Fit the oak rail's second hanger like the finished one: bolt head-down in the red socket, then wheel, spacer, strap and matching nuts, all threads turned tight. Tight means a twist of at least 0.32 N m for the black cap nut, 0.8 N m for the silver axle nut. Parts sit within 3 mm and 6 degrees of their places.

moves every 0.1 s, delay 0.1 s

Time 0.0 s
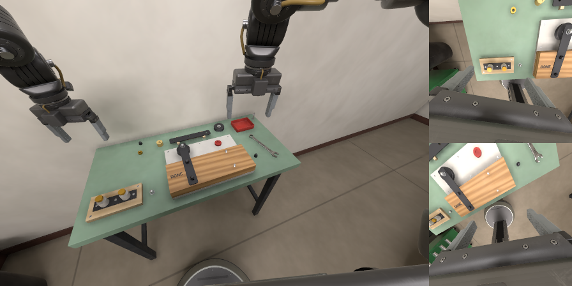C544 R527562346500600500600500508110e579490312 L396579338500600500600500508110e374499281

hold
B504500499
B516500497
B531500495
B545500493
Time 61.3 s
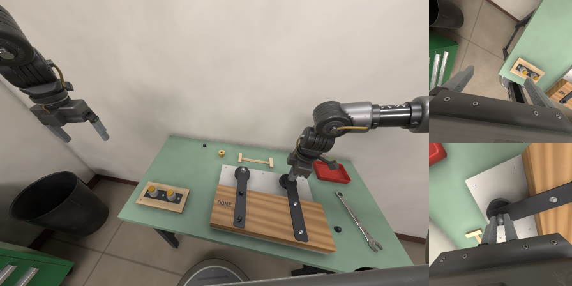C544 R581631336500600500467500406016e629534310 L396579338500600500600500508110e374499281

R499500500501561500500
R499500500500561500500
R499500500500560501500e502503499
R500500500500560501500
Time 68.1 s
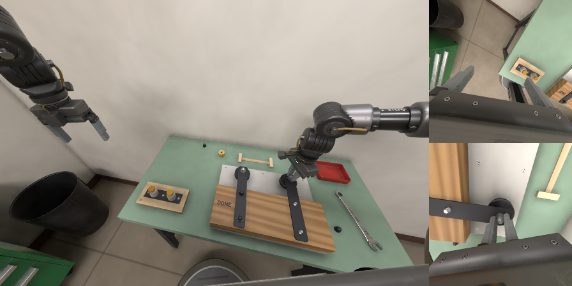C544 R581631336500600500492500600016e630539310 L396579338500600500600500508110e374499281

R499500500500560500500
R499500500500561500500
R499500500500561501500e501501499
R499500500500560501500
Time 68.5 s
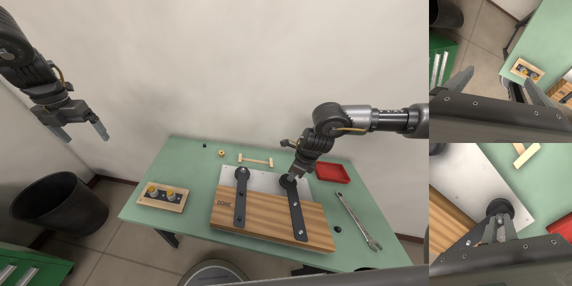C544 R581632336501600500572499570016e630540310 L396579338500600500600500508110e374499281

R499500500500559500500
R499500500500556500511
R499500500500536501500
R500500500500514501500
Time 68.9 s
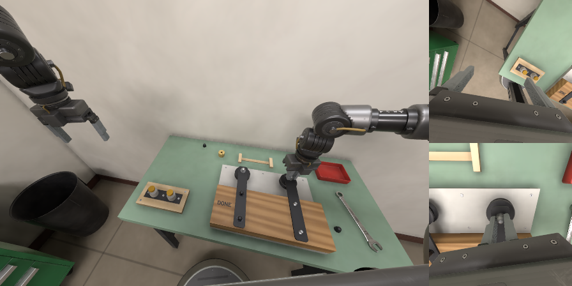C544 R581632336501600500600499504016e631541310 L396579338500600500600500508110e374499281

hold
R500500500500500500500
hold
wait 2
R500500500500477500500e500497500
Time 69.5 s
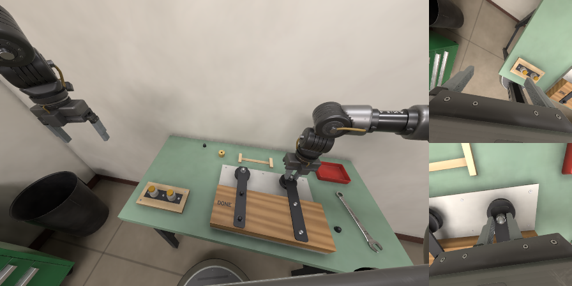C544 R581632336500600500600500491027e631542310 L396579338500600500600500508110e374499281

R500500500500454500500
R500500500500443500500e500496500
R500500500500442500500
R500500500500442500500e500496500
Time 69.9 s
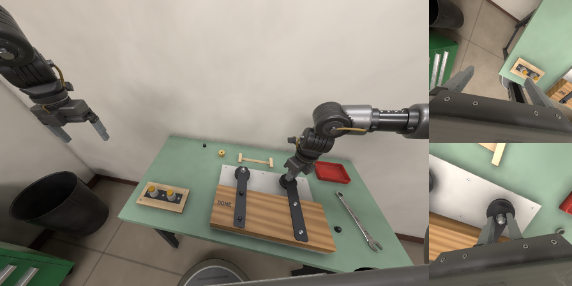C544 R581632336500600500590500543027e631540310 L396579338500600500600500508110e374499281

R500500500500442500500
R500500500500443500500
R500500499500442500500e499495500
R500500500500443500500
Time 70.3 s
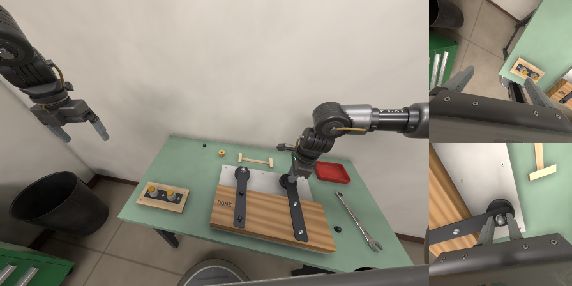C544 R581632336500600500529500596027e631540310 L396579338500600500600500508110e374499281

R500499500500443500500
R500500500500442500500
R500500500500441500500e500495500
R500500500500442500500
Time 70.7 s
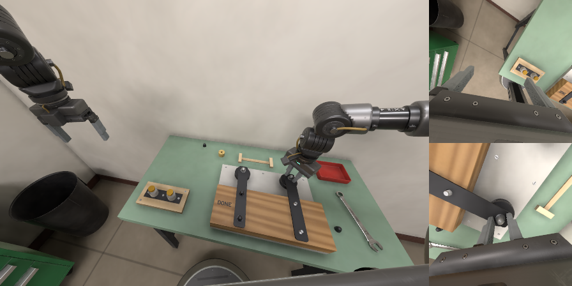C544 R581631336500600500440500580027e630538310 L396579338500600500600500508110e374499280

R500499500500442500500
R500500499500443500500
R500500500500442501500e500495499
R500500500500442501500
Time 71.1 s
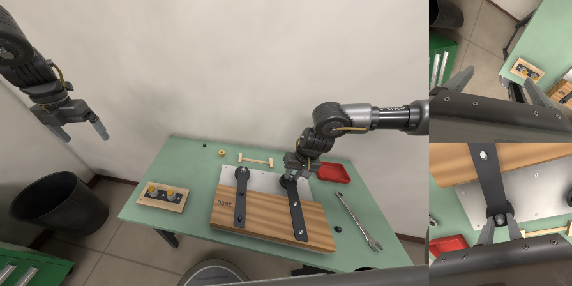C544 R581632336500600500400500509027e630537310 L396579338500600500600500508110e374499281

R500499500500442500500
R500500499500442500500
R500500500500446500482e500497500
R500500500500466500500
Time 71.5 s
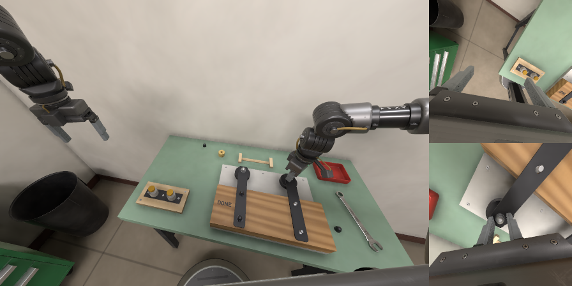C544 R581631336500600500421500439027e629536310 L396579338500600500600500508110e374499281

R500500500500487500500
R500500500500498500500
R500500500500504500500
R500500500500524500500
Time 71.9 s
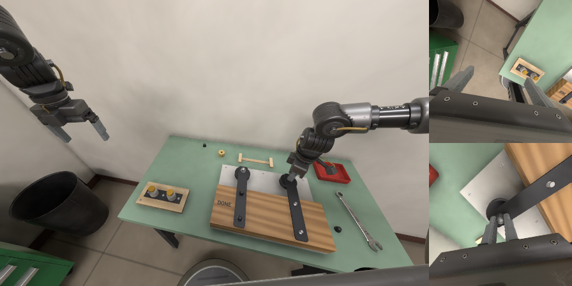C544 R581632336500600500442500418016e629535310 L396579338500600500600500508110e374499281

R500500500500547500500
R500500500500558500500e502500499
R500500500500560500500
R500500499500560500500
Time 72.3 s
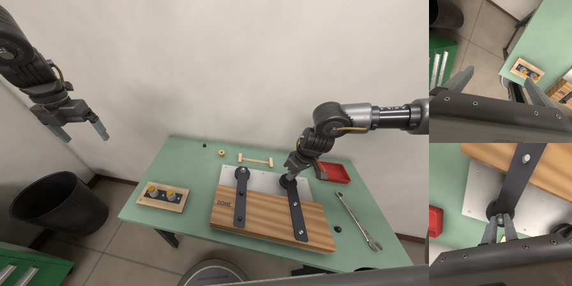C544 R581632336500600500408500461016e629536310 L396579338500600500600500508110e374499280

R500500499500561500500
R500500499500561500500e500502500
R500500500500561500500
R499500500500561500500
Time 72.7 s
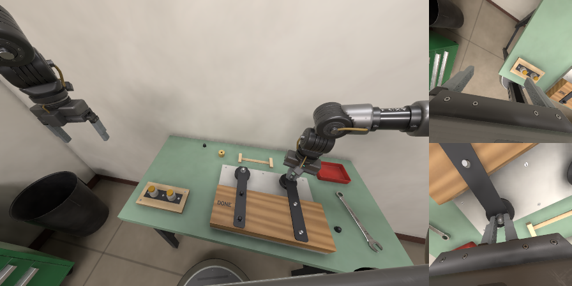C544 R581632336500600500416500555016e630538310 L396579338500600500600500508110e374499280

R499500500499561500500e499501501
R499500499499561500500
R500500499500561500500
R500500499500561500500
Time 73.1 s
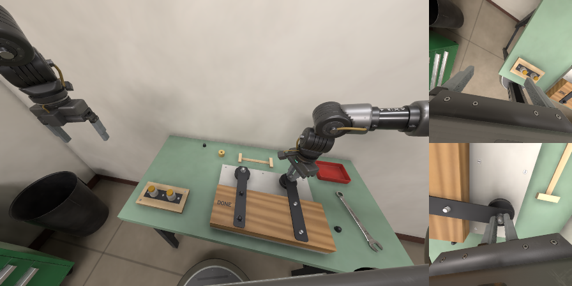C544 R581631336500600500478500598016e630538310 L396579338500600500600500508110e374499280

R500500499500562501500e501503499
R499500500500561500500
R499500500500561500500
R499500500500560501500e501501499
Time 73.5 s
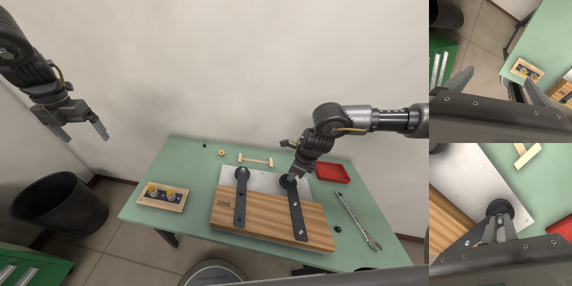C544 R581632336500600501562499579016e630540310 L396579338500600500600500508110e374499281

R499500500500557501500
R500500500500537501500
R500500499500516500500
hold
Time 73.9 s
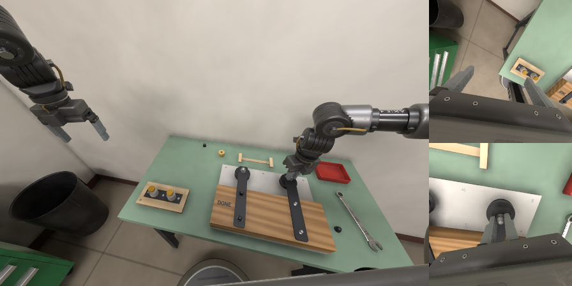C544 R581632336500600500599500517018e631540310 L396579338500600500600500508110e374499280

hold
R500500500499502500513
hold
R500500500500501500500
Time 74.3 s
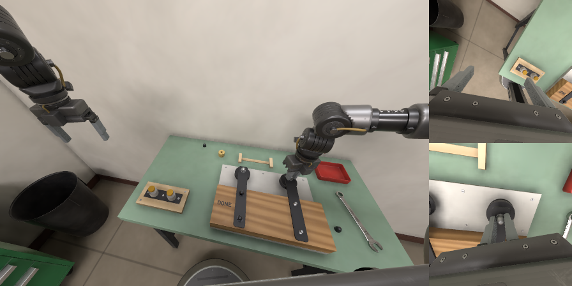C544 R581632336500600500599500515017e631540310 L396579338500600500600500508110e374499281

hold
R500499499
R500493499
R500486500e500488498
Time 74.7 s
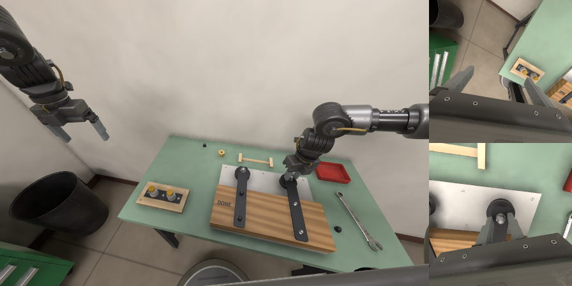C544 R581631335500600500599500515030e631540310 L396579338500600500600500508110e374499280

R500482500e499480497
R499484500e500483497
R500490500e500491498
R500496500e501497499
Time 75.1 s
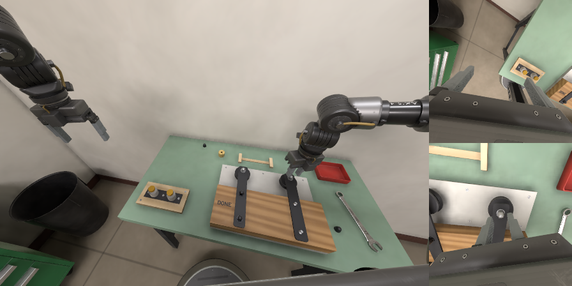C544 R581626336500600500599500515030e631535309 L396579338500600500600500508110e374499281

Re500499500
hold
B499500501
B491500507
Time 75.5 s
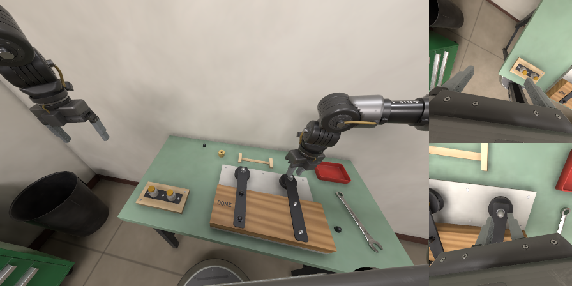C544 R581625336500600500599500515030e630534308 L396579338500600500600500508110e374499280

B476500517
B460499528
R499496494 L499497491 B451498535
B450498536
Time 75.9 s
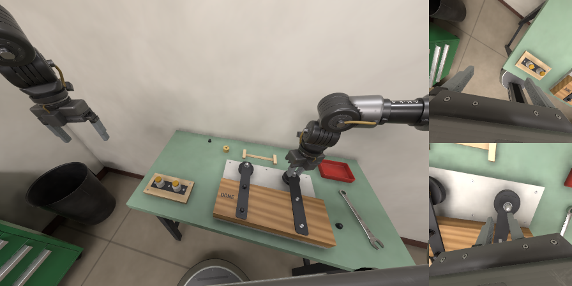C545 R581625335500600499599500515030e631533307 L396579337500600499600500508110e375499283

L499498496 B455499530
B466499522
B483500512
R502504505 L502502507 B496500509
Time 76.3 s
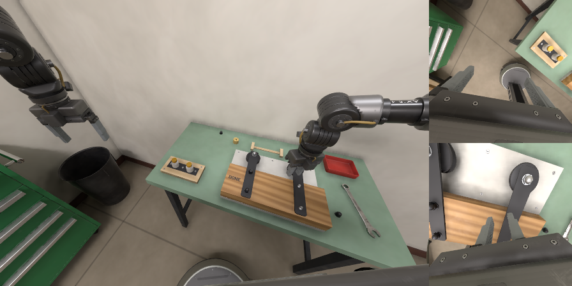C544 R581624336500600501599500515030e631534311 L396579338500600501600500508110e374499284

B501500517
B501500534
R497498499 L497500497 B500500551
B500500562
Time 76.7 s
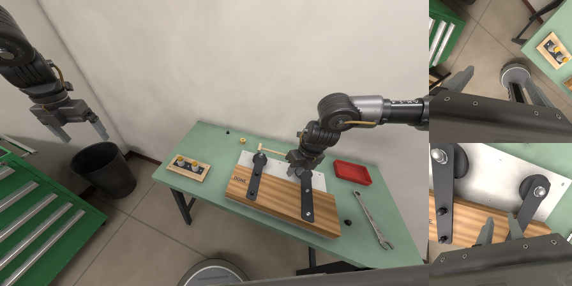C544 R581625335500600500599500515030e631534305 L396579337500600500600500508110e374499282

B499500569
B500500569
R501501501 B500500567
B500500560
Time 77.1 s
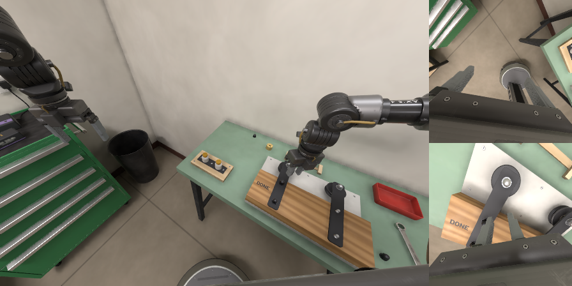C544 R581624336500600500599500515030e631534309 L396579337500600500600500508110e374499280

B500500550
B500500536
R501500499 B500500519
hold
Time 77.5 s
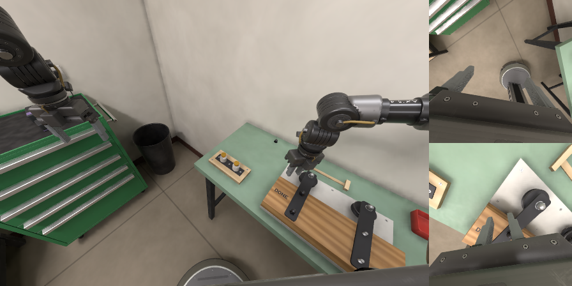C544 R581624336501600500599499515030e631534308 L396579338500600500600500508110e375499281

R503501499 L504499502
hold
L500500500
R499499500
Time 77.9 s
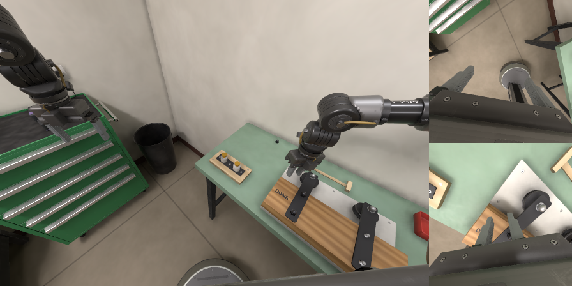C544 R581625335500600500599500515030e630534308 L396579338500600500600500508110e374499280

hold
hold
hold
R502500507501501500503
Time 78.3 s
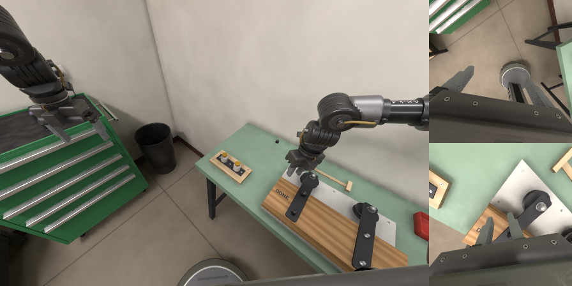C544 R581624336500600500599500515030e631534309 L396579338500600500600500508110e374499281

R503500516502503500500
R505500533504505501500
R509500548505507501500
R511500558506508500500e487500512
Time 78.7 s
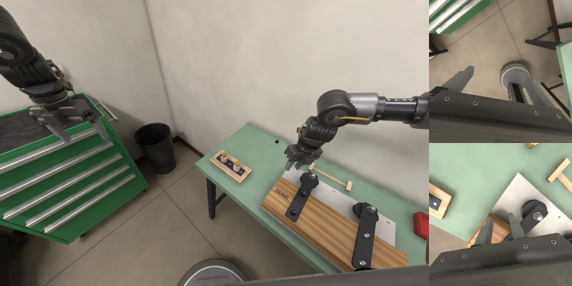C544 R583625345500600504600500509033e630534310 L396579338500600500600500508110e374499281

R512500562506509500500e482500516
R512499562507509500500e480502517
R511499562507509500500e477504519
R511500562507509499500e472504521
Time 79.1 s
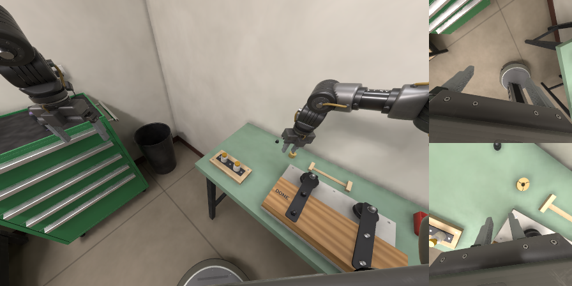C544 R588624371500599512600500497033e623535315 L396579338500600500600500508110e374499280

R512500562507509499500
R512500561507508499500
R511501559507508499500
R509509549506507499500
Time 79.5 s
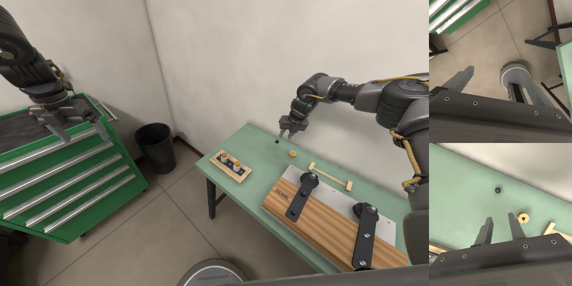C544 R592625396503598520599500484033e610538325 L396579338500600500600500508110e374499280

R506518535505506499500
R503525519
R502527508
R501520501
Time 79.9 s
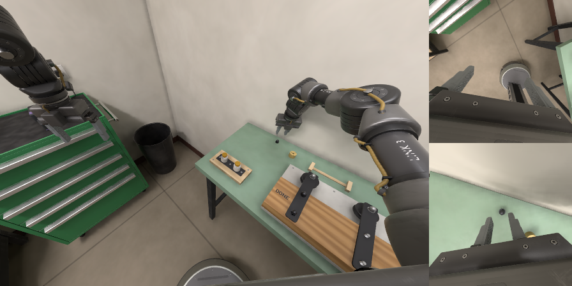C544 R595631408505597524598501478033e597547331 L397579338500600500600500508110e374499280

R500511500
hold
R499501500
hold
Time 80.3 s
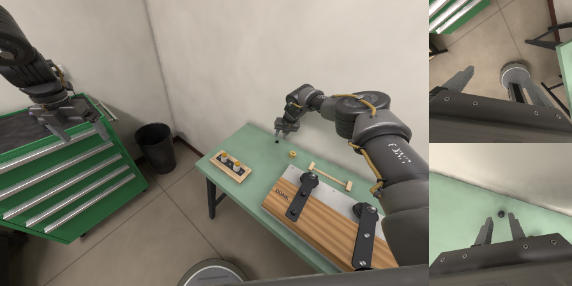C544 R595637409505597525598500478033e595552332 L396579338500600500600500508110e374499281

R500500500
R500500500500501500500
R500500500500505500500
R500501500500511499500
R500509500500519499500
